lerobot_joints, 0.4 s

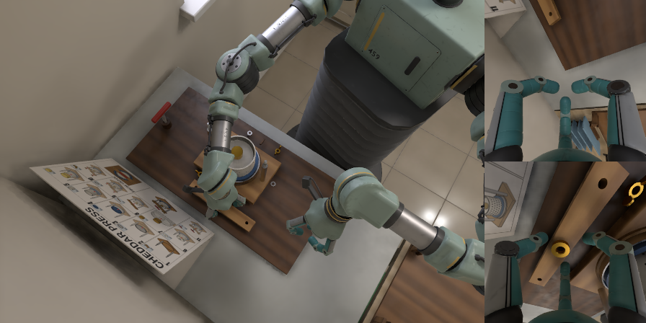R joints 71 7 -80 55 -142 103 -1, 603 -47 33, 0 0 -100, -96 -27 0, 62, tips 0 -39 147, 33 20 147, -34 19 147. L joints 89 43 -87 118 -140 104 -120, 510 179 201, 32 -3 -95, -90 -32 -29, 22, tips 0 19 132, 16 -9 132, -16 -9 132. Torso joints 433. Base. Camera 705 174 1031, -22 -27 -94, -78 63 0
{"right_j1.pos": 71.1, "right_j2.pos": 6.8, "right_j3.pos": -79.6, "right_j4.pos": 54.6, "right_j5.pos": -142.2, "right_j6.pos": 103.1, "right_j7.pos": -0.8, "right_grip.pos": 44, "right_thumb_x.pos": 0.0, "right_thumb_y.pos": -39.3, "right_thumb_z.pos": 147.0, "right_index_x.pos": 33.4, "right_index_y.pos": 19.6, "right_index_z.pos": 146.8, "right_middle_x.pos": -34.2, "right_middle_y.pos": 19.4, "right_middle_z.pos": 147.1, "left_j1.pos": 88.8, "left_j2.pos": 43.1, "left_j3.pos": -86.6, "left_j4.pos": 118.0, "left_j5.pos": -140.2, "left_j6.pos": 104.3, "left_j7.pos": -119.6, "left_grip.pos": 15, "left_thumb_x.pos": 0.0, "left_thumb_y.pos": 19.2, "left_thumb_z.pos": 132.3, "left_index_x.pos": 16.4, "left_index_y.pos": -9.3, "left_index_z.pos": 132.1, "left_middle_x.pos": -16.3, "left_middle_y.pos": -9.2, "left_middle_z.pos": 132.2, "t1.pos": 433.4, "forward.pos": 0.0, "left.pos": 0.0, "turn_left.pos": 0.0}

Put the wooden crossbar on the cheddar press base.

{"right_j1.pos": 70.5, "right_j2.pos": 6.6, "right_j3.pos": -79.6, "right_j4.pos": 54.2, "right_j5.pos": -142.4, "right_j6.pos": 102.2, "right_j7.pos": -0.7, "right_grip.pos": 44, "right_thumb_x.pos": 0.0, "right_thumb_y.pos": -39.4, "right_thumb_z.pos": 147.0, "right_index_x.pos": 33.0, "right_index_y.pos": 19.2, "right_index_z.pos": 146.8, "right_middle_x.pos": -34.2, "right_middle_y.pos": 19.5, "right_middle_z.pos": 147.0, "left_j1.pos": 88.8, "left_j2.pos": 43.1, "left_j3.pos": -86.6, "left_j4.pos": 118.0, "left_j5.pos": -140.2, "left_j6.pos": 104.3, "left_j7.pos": -119.6, "left_grip.pos": 16, "left_thumb_x.pos": 0.0, "left_thumb_y.pos": 19.3, "left_thumb_z.pos": 132.2, "left_index_x.pos": 16.7, "left_index_y.pos": -9.4, "left_index_z.pos": 132.3, "left_middle_x.pos": -16.6, "left_middle_y.pos": -9.3, "left_middle_z.pos": 132.4, "t1.pos": 433.4, "forward.pos": 0.0, "left.pos": 0.0, "turn_left.pos": 0.0}
